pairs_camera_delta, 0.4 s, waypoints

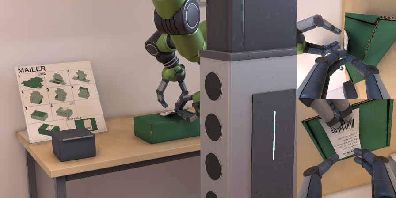R 86 16 1814, -7 98 21, -96 -1 -29, 36, tips 0 -27 145, 12 25 146, -12 26 146. L 115 42 1737, -64 22 74, 19 97 -13, 0, tips 0 6 144, 12 -6 146, -12 -5 147. Base. Camera 492, -3 -98 -20

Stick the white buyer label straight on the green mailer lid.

R: position x=-6 y=+29 z=-1 rotation rx=+1.0 ry=+3.8 rz=-3.9 grip=-1 index index_x=+0 index_y=+0 index_z=-1 middle middle_x=+0 middle_y=-1 middle_z=+0 | L: position x=+0 y=+0 z=+0 thumb thumb_x=+0 thumb_y=-12 thumb_z=-5 index index_x=+0 index_y=+11 index_z=-5 middle middle_x=+0 middle_y=+15 middle_z=-8 | base forward=+0 left=+0 turn_left=+0.0
